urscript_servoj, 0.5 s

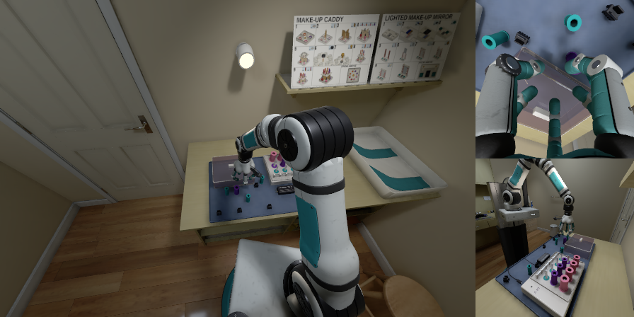R joints -29 30 108 0 41 -59, 508 245 146, 0 0 -100, 4 100 0, 55, tips 0 -35 147, 34 -11 146, 21 29 146, -21 28 146, -34 -11 146. Torso joints 745. Base. Camera 19 201 868, 64 10 -76, 16 -99 0
servoj([-0.4995, 0.5314, 1.8923, -0.0031, 0.7137, -1.0274])
rq_move(166)
set_thumb([0.000, -0.035, 0.147])
set_index([0.034, -0.011, 0.146])
set_middle([0.021, 0.029, 0.146])
set_ring([-0.021, 0.028, 0.146])
set_little([-0.034, -0.011, 0.146])
set_torso([0.745])
set_base([0.000, 0.000, 0.0000])

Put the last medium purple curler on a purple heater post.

servoj([-0.5839, 0.5830, 1.9154, -0.0035, 0.6408, -0.9478])
set_index([0.033, -0.011, 0.146])
